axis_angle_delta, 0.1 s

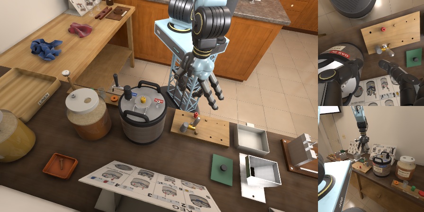R 301 446 276, 0 0 -100, -47 88 0, 33, tips 0 -29 176, 30 125 157, 0 27 178, -30 123 158. Base. Camera 665 782 763, -34 -51 -79, -88 47 7

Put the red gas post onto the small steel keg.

position: -4.6 0.8 -3.2; rotation: 0.06 0.04 1.00 7.0; thumb: 0.0 0.0 0.0; index: 0.0 0.0 0.0; middle: 0.0 -0.1 0.0; ring: 0.0 0.2 -0.2
base: 0.0 0.0 0.0
